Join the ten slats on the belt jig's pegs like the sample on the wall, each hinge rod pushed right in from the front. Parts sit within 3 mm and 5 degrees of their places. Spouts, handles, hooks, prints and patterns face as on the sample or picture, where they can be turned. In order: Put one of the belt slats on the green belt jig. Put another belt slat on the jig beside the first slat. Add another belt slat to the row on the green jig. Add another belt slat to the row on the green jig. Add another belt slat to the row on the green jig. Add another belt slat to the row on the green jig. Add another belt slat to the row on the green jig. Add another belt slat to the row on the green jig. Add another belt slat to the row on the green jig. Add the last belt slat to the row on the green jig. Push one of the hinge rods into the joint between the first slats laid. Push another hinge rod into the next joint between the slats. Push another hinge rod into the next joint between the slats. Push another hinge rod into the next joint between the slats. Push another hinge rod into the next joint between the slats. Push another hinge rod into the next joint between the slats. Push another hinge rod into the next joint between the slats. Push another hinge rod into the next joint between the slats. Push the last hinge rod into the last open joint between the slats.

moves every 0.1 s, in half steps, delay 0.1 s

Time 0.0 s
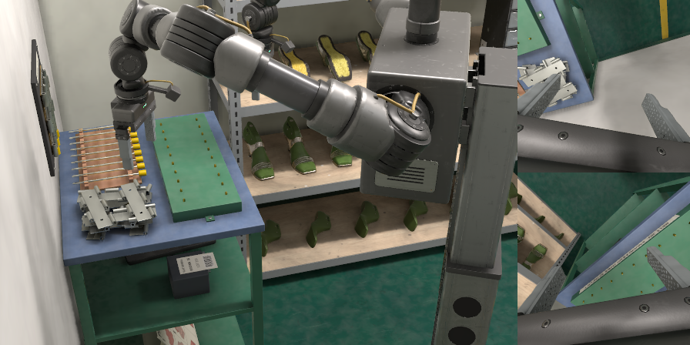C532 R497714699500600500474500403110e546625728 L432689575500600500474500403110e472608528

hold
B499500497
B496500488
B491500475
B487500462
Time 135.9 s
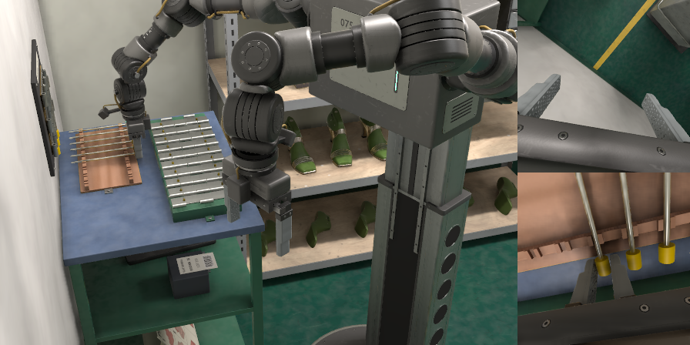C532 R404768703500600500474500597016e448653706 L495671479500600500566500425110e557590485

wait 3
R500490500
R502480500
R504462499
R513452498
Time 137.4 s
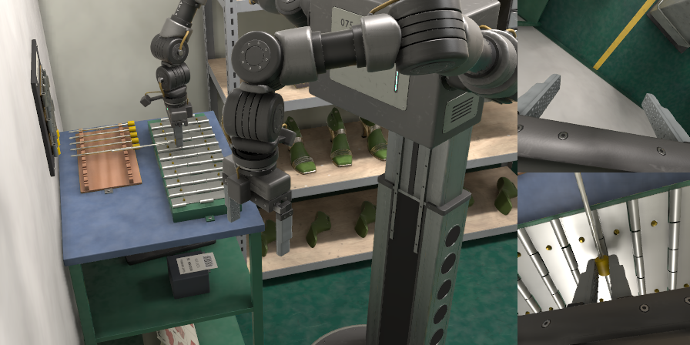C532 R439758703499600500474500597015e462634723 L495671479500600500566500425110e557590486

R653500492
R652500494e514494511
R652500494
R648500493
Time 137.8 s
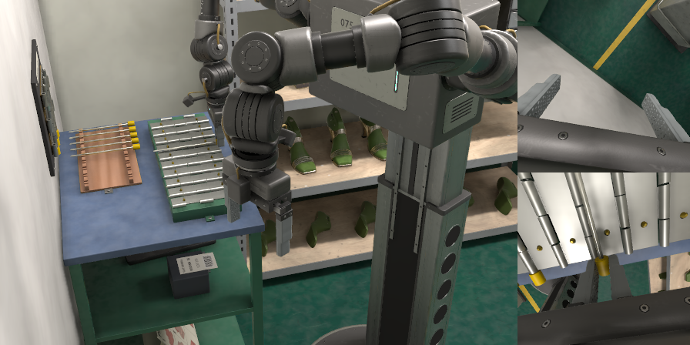C532 R473758701499600500475500597015e466630726 L495671479500600500566500425110e557590485

R648500495
R642500494
R632502494e487614481
R619506497e516628491
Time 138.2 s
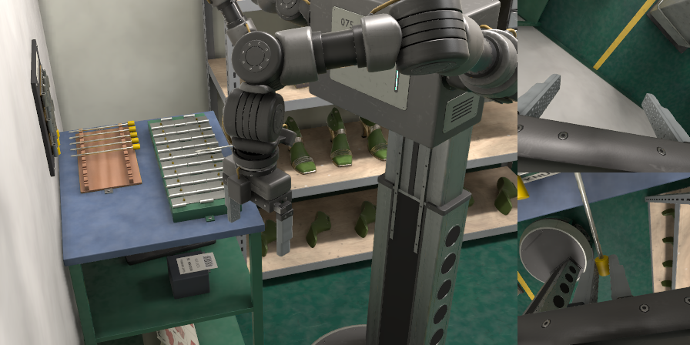C532 R499758700500600500474500597015e462640723 L495671479500600500566500425110e557590485

R600518500e536618501
R575530501e540598504
R533530500e524552501
R506522499
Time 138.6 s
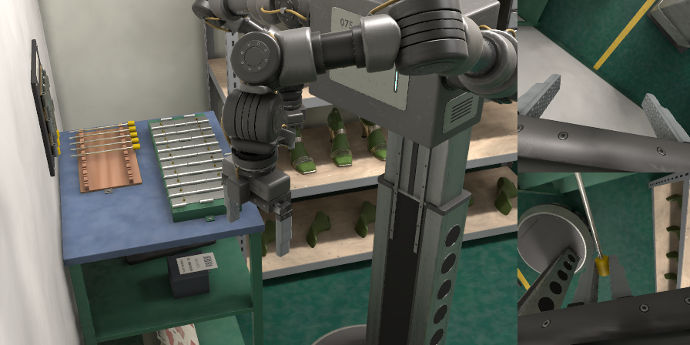C532 R518762700500600500474500597015e468663722 L496671479500600500566500425110e557590485

R498510500
hold
hold
hold
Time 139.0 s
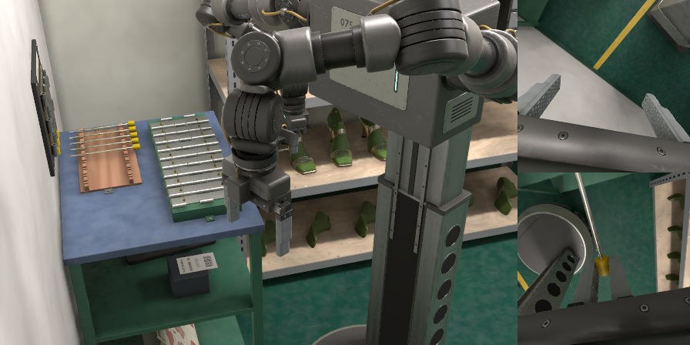C532 R518764700500600500474500597015e468664722 L495671479500600500566500425110e557590485

R498498500
R492498500
R484500497
R480500496
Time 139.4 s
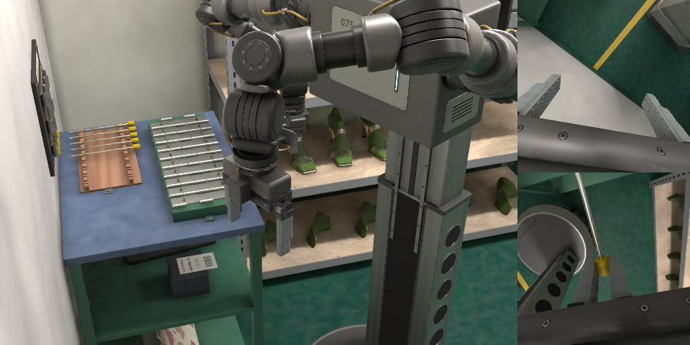C532 R518764700500600500475500597015e468663722 L496671479500600500566500425110e557590485

R482500496
R490498498
hold
hold
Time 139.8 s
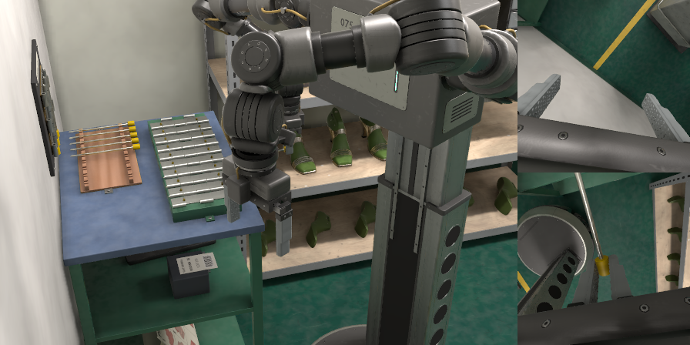C532 R515764699500600500474500597015e466660722 L495671479500600500566500425110e557590485

hold
R490500498
R482500496
R459500490
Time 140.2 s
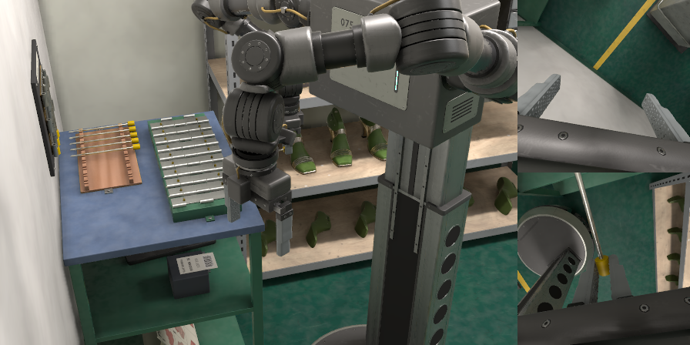C532 R514764699500600500474500597015e465660722 L495671479500600500566500425110e557590485

R436500481
R411500474
R398500471
R391500472
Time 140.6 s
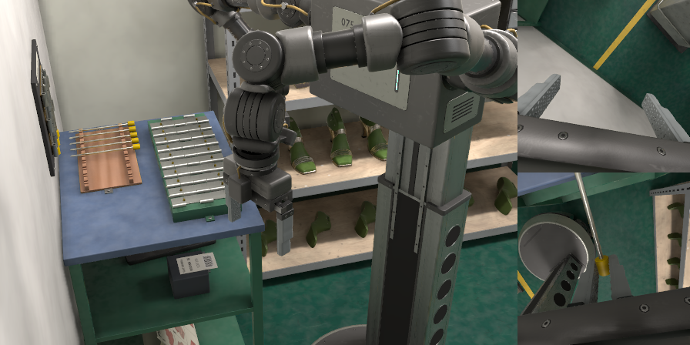C532 R500764695500600500475500597015e461648721 L496671479500600500566500425110e557590485

R389500472
R393500472
R399500474
R417500477
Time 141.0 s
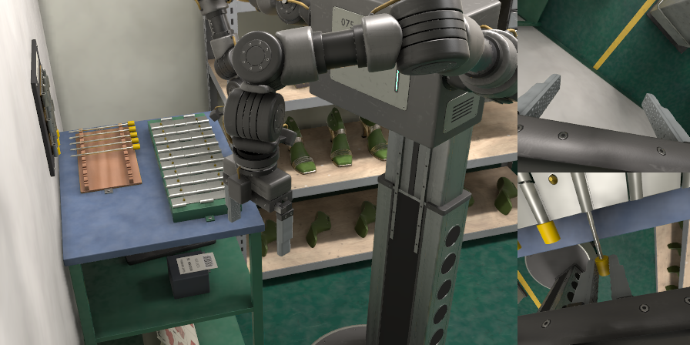C532 R482764691500600500474500597015e460642721 L496671479500600500566500425110e557590485

R438500483500502502500
R459500490
R477500493
R488500498
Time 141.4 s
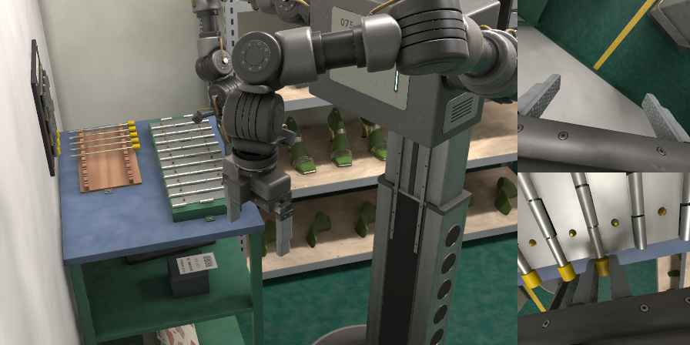C532 R472764688500600500475500597015e459640720 L495671479500600500566500425110e557590485

hold
hold
hold
R496500499500500502510
R500500500500500502512
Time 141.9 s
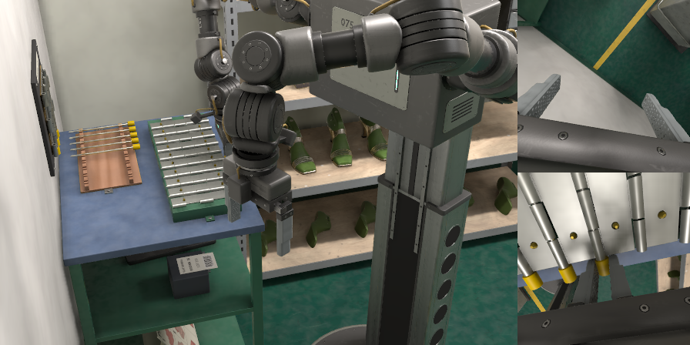C532 R472764688500600500475500597015e459640720 L496671479500600500566500425110e557590485

hold
R504500501
hold
R502498500
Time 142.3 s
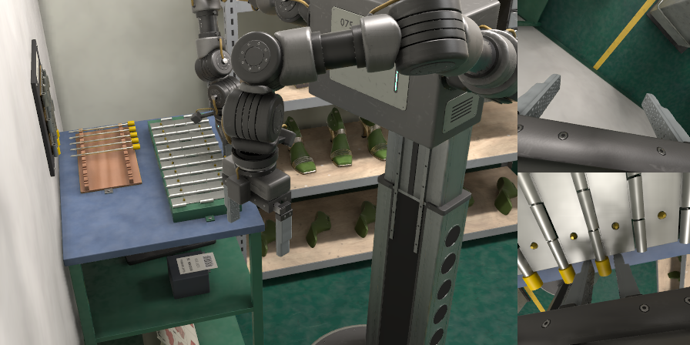C532 R472764688500600499475500597027e459640720 L495671479500600500566500425110e557590485

R502492500
R502484500
R495472503
R480464506
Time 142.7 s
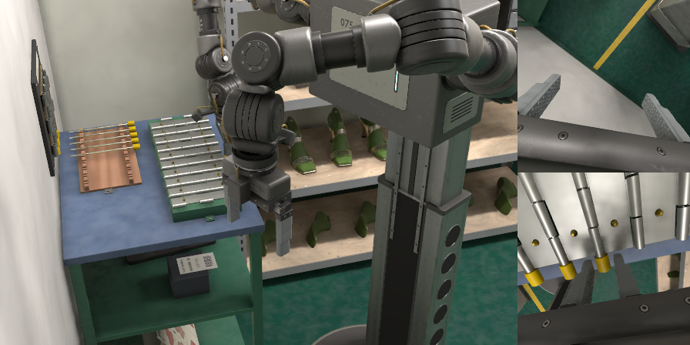C532 R472762688500600500475500597027e459639721 L495671479500600500566500425110e557590485

R447470518
R416484530
R386496540
R366500547
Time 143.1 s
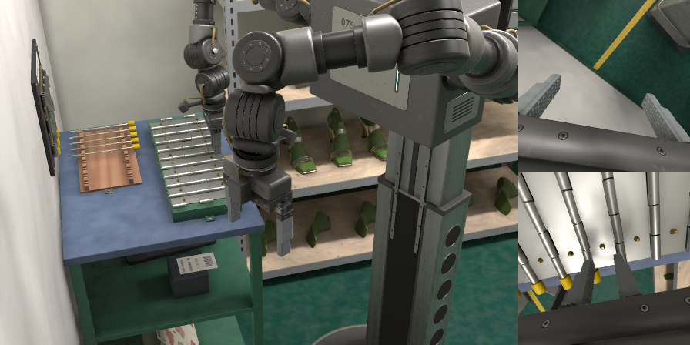C532 R457757693500600499475500597027e461632723 L496671479500600500566500425110e557590485

R360500549
R355500550
R359500551
R360500549502500500500
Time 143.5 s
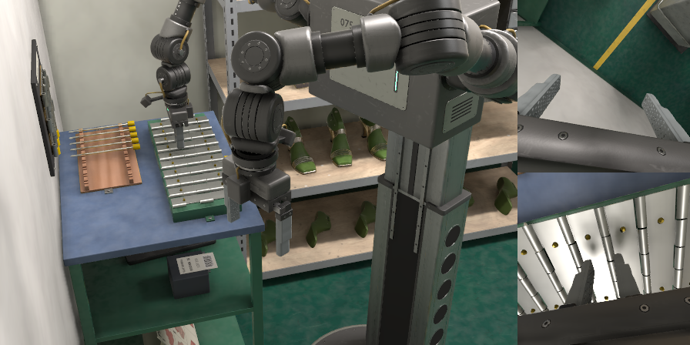C532 R428758703500600499475501597027e459636720 L495671479500600500566500425110e557590485

R368500547
R377502543
R410508533
R443514519
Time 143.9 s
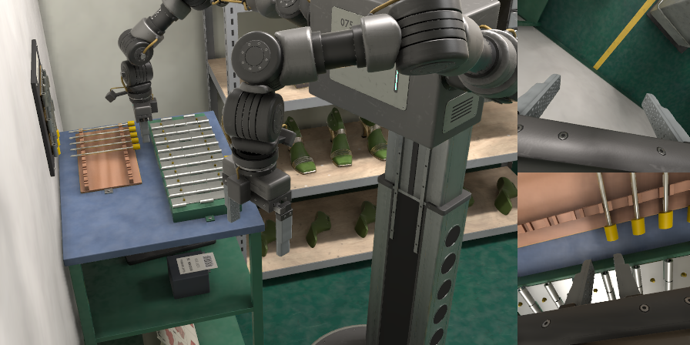C532 R407758711500600499475501597027e454644715 L495671479500600500566500425110e557590485

R474514509502498500500
R491508504
hold
hold
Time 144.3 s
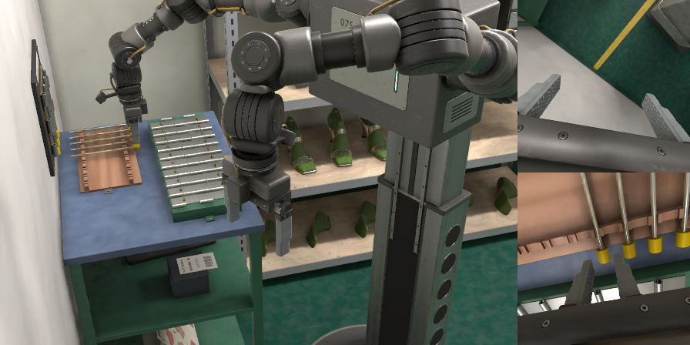C532 R401760713500600500474500597027e450652710 L495671479500600500566500425110e557590485

hold
hold
R500504500
R500510500
R502522498
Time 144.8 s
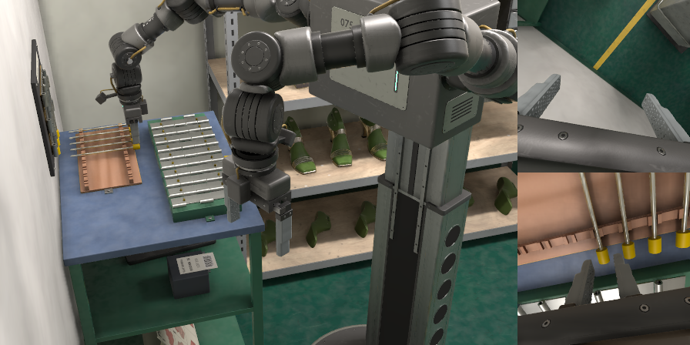C532 R401760713500600500474500597027e450652710 L495671479500600500566500425110e557590485

R502530500
R500532500
R500528500
R500516500e496506491
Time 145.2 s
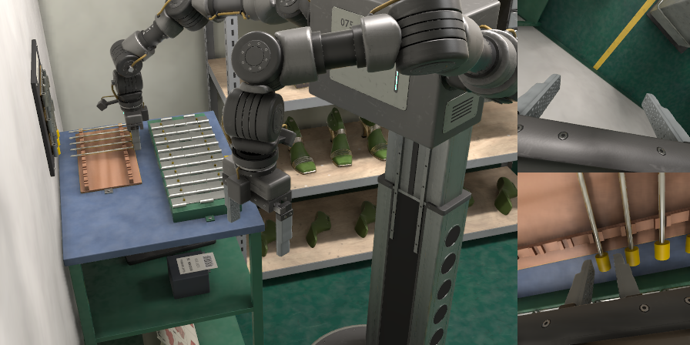C532 R401766713500600500474500597027e450656707 L495671479500600500566500425110e557590485

R500506500
hold
hold
R500500500500500500480
hold
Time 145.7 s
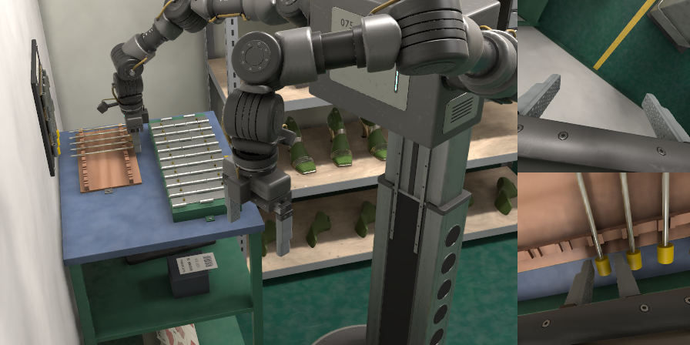C532 R401768713500600500474500597027e449657706 L495671479500600500566500425110e557590485

hold
hold
hold
hold
R500492500
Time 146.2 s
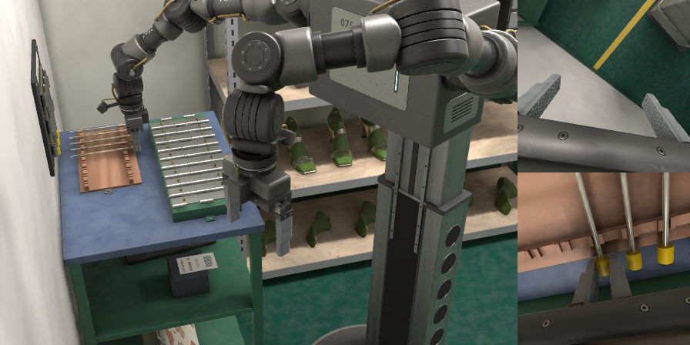C532 R401768713500600500474500597015e449657706 L495671479500600500566500425110e557590485

R502480500
R504462501
R512450500
R541456500
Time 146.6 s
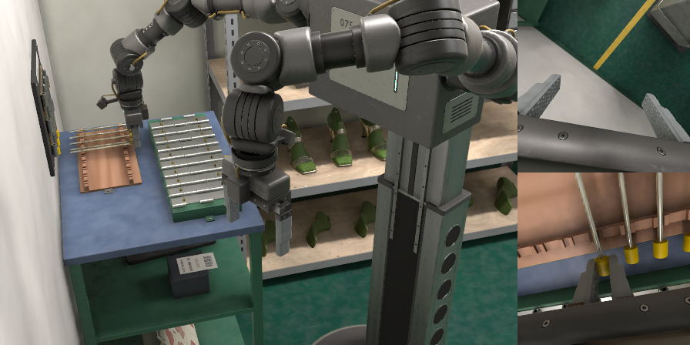C532 R402763713500600500474500597015e449654708 L495671479500600500566500425110e557590485

R573472500
R609488497
R633496498
R651498498
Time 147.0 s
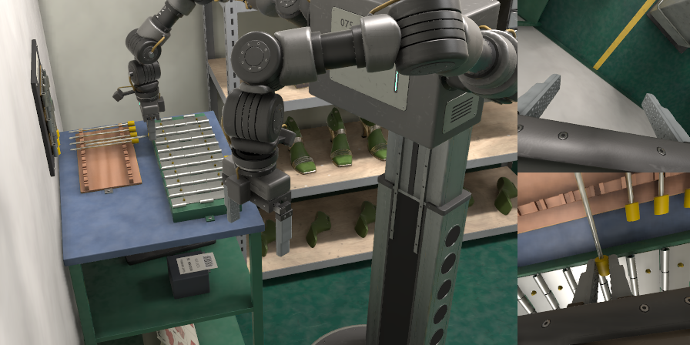C532 R421758713500600501474499597015e458638720 L495671479500600500566500425110e557590486

R652498496
R652498496
R652500496
R651500498e518478512
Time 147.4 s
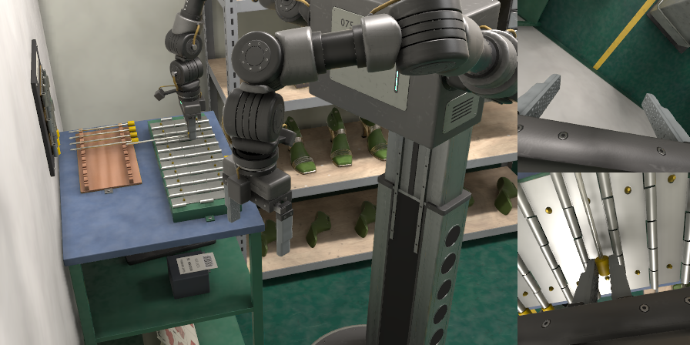C532 R452758712500600500474500597015e463627724 L495671479500600500566500425110e557590486

R649500497e513492509
R649500499e505504505
R653500498
R652502496
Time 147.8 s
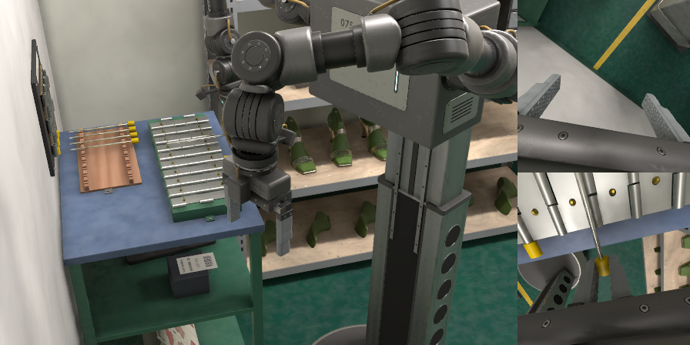C532 R478758712500600500474500597015e465627725 L495671479500600500566500425110e557590486

R650502495
R635502499
R618506499e511610496
R582520500e522592502
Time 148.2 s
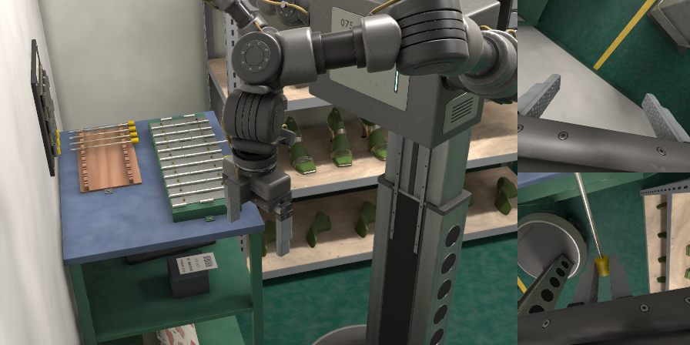C532 R508758712501600500474500597015e463646723 L495671479500600500566500425110e557590485

R553532500e522576500
R525530499e515548499
R505520497
R500508500
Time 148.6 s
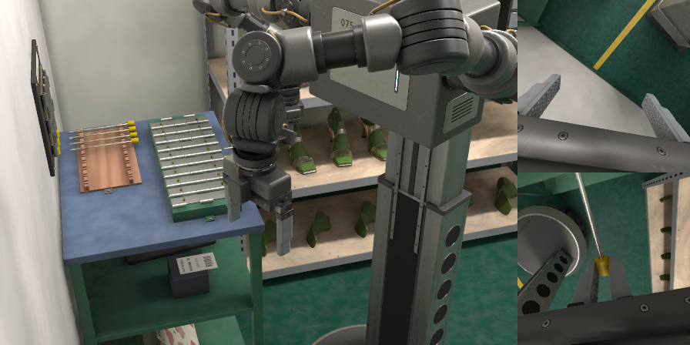C532 R516763712500600500474500597015e466656724 L496671479500600500566500425110e557590485

hold
R498500500
hold
hold
R496500499
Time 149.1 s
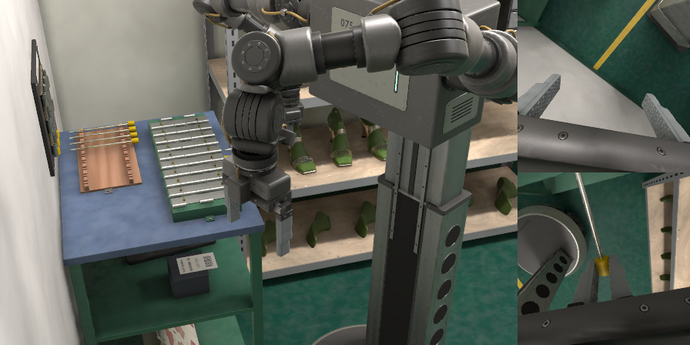C532 R515764712500600500474500597015e466656724 L495671479500600500566500425110e557590486

R492500498
R487500495
R481500494
R483500494
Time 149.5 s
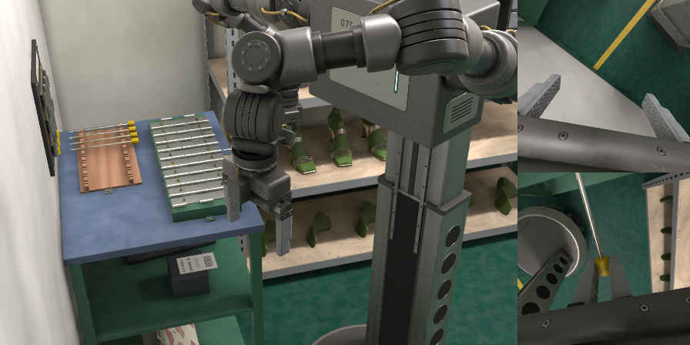C532 R514764712500600500474500597015e466655723 L495671479500600500566500425110e557590486

R488500498
hold
hold
hold
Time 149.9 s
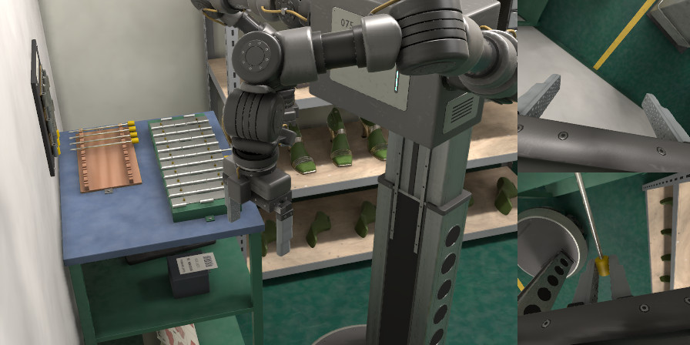C532 R512764711500600500474500597015e465653723 L496671479500600500566500425110e557590486

R491500496
R483500494
R460500488
R435500481
R411500476
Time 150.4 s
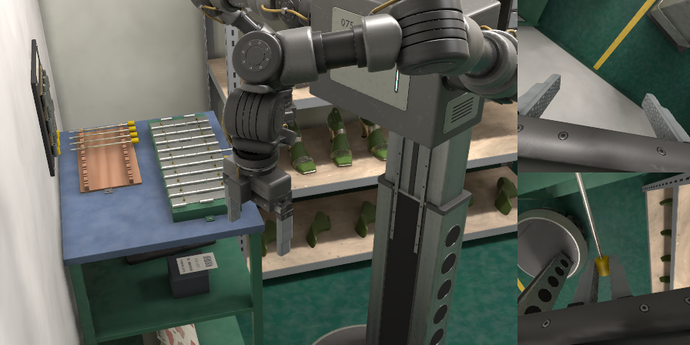C532 R509764710500600500474500597015e464651723 L496671479500600500566500425110e557590486

R397500473
R389500472
R389500472
R391500472
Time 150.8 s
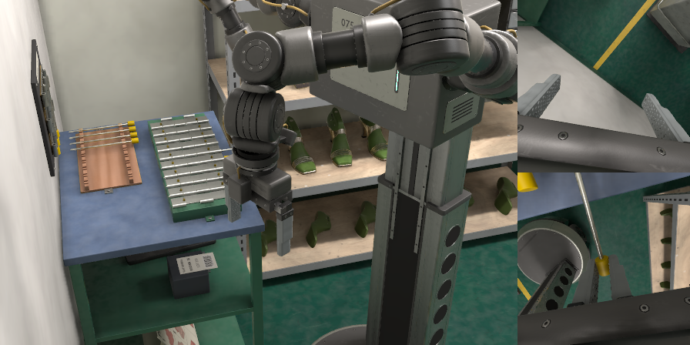C532 R489764705501600500474500597015e461638723 L496671479500600500566500425110e557590486

R397500473
R415500477
R438500483
R459500490
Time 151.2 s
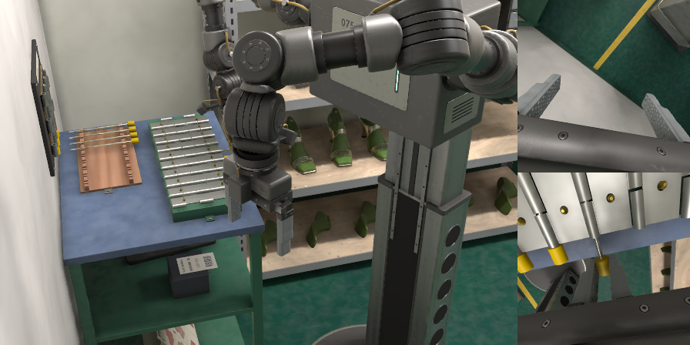C532 R472764700501600500474500597015e460635722 L496671479500600500566500425110e557590486

R475500493
hold
R490500498
hold
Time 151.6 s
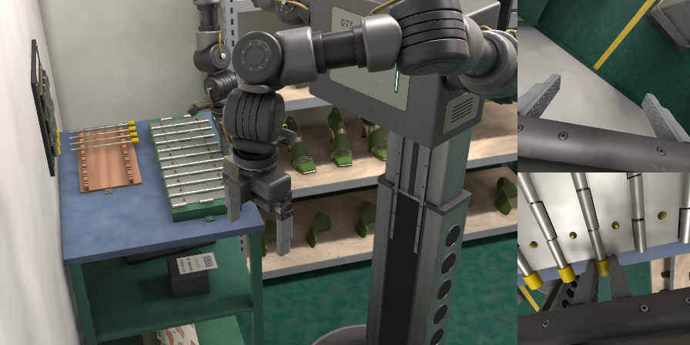C532 R469764699501600500474500597015e460635722 L496671479500600500566500425110e557590486

hold
R496500499500500502510
R500500500500500502512
hold
R502500500
hold
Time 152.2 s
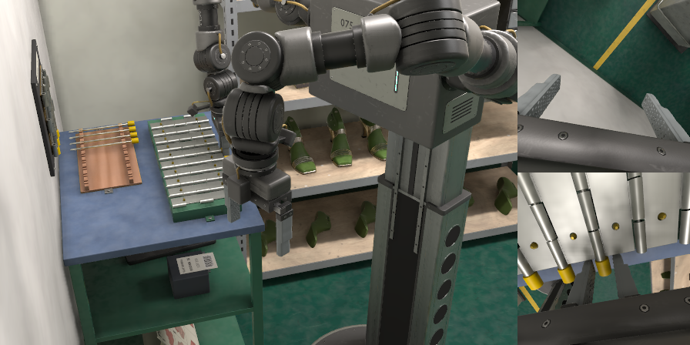C532 R468764699501600500474500597027e460635722 L495671479500600500566500425110e557590486

R502498500
R502492500
R502484500
R495472503
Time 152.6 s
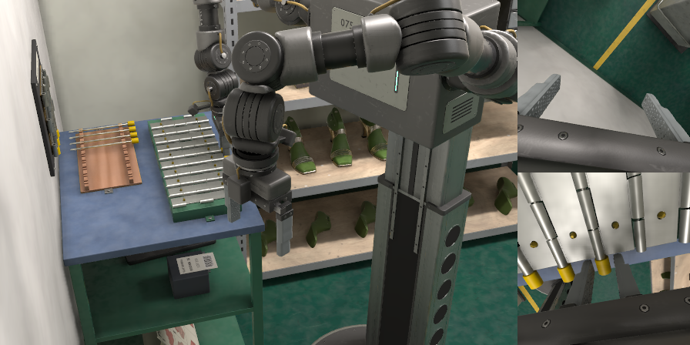C532 R469764700500600500474500597027e460635722 L495671479500600500566500425110e557590486

R480464506
R448472516
R415486526
R384496538
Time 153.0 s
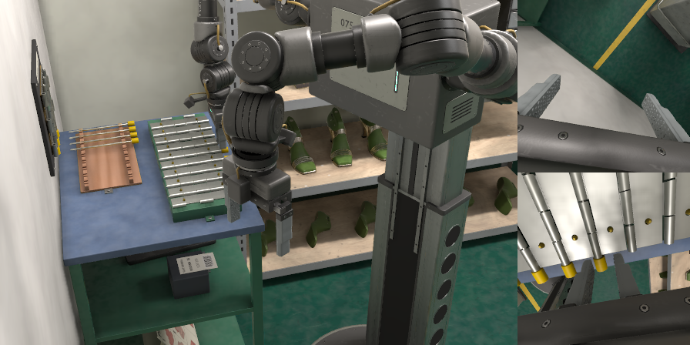C532 R465758701500600500474500597027e462629723 L496671479500600500566500425110e557590486

R367500543
R356500547
R356500547
R358498547
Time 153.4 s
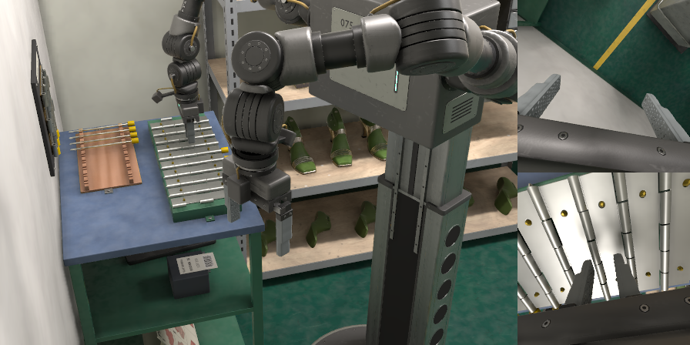C532 R439758709501600500474501597027e461630722 L495671479500600500566500425110e557590486

R360500545
R367500543
R384504538
R415508526
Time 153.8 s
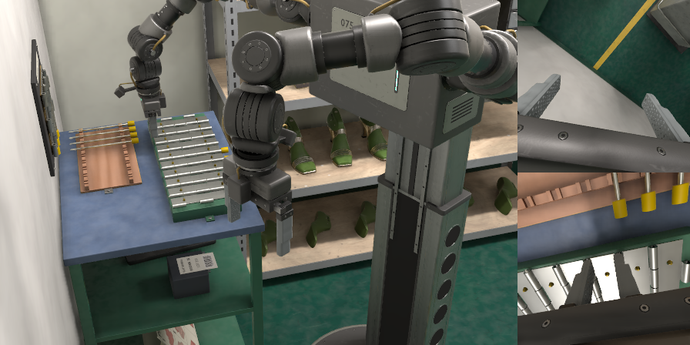C532 R409757719501600499474501597027e453648714 L495671479500600500566500425110e557590485

R450514516
R478514510
R493508505
hold
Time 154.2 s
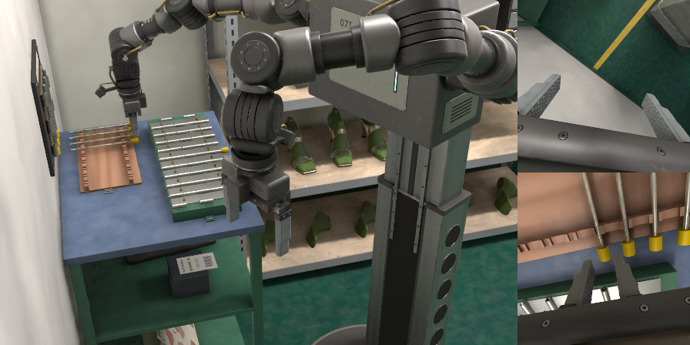C532 R399760722501600499474501597027e449656707 L495671479500600500566500425110e557590485

hold
hold
hold
R500504500
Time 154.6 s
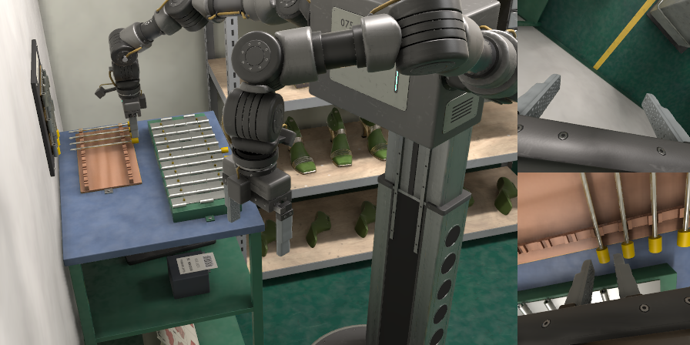C532 R399760722500600500474500597027e449656707 L495671479500600500566500425110e557590486

R500510500
R500520500e496510487
R500530500
R500532500
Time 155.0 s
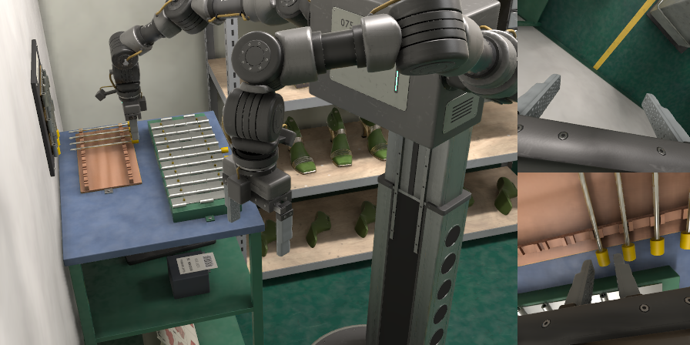C532 R399764722500600500474500597027e449659705 L495671479500600500566500425110e557590485

R500528500
R500516500
R500506500
hold
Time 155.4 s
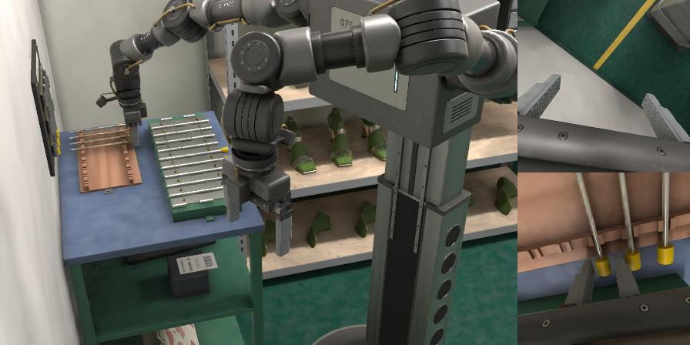C532 R399768722500600500474500597027e448662702 L495671479500600500566500425110e557590485

hold
R502500500500500500480
hold
hold
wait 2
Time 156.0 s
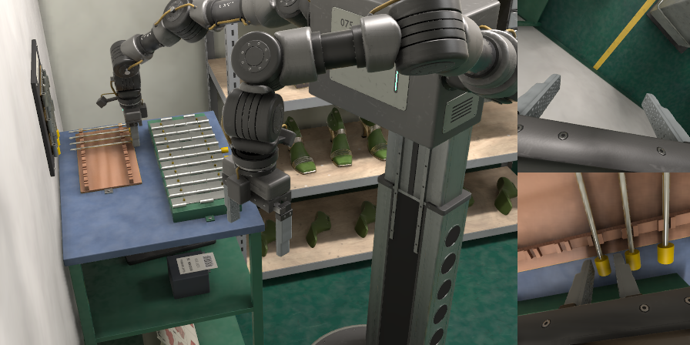C532 R399768722500600500474500597027e448662702 L495671479500600500566500425110e557590485

hold
hold
hold
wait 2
R500492500
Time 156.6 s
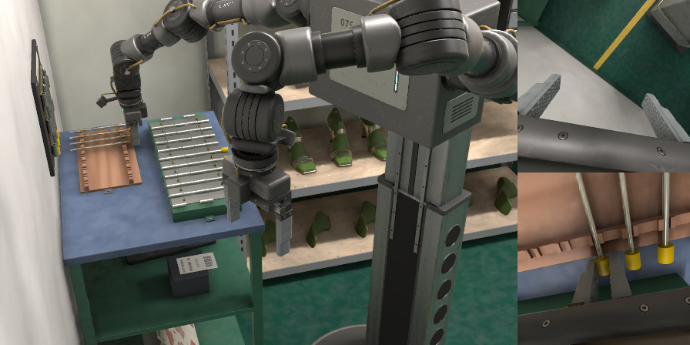C532 R399768722500600500474500597015e448662702 L495671479500600500566500425110e557590485

R500480500
R504462501
R512450500
R540456502
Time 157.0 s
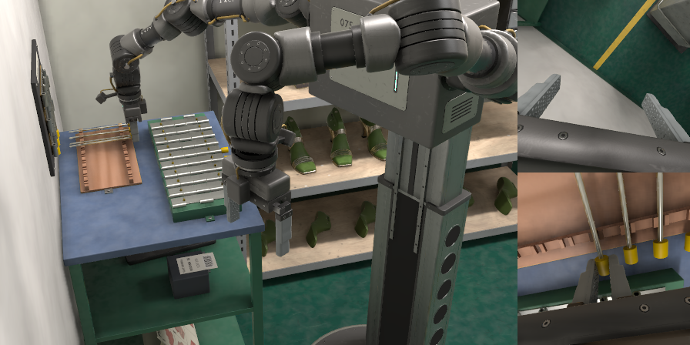C532 R400762722500600500474500597015e450655708 L495671479500600500566500425110e557590485

R571472500
R608488501
R635494499
R653498498
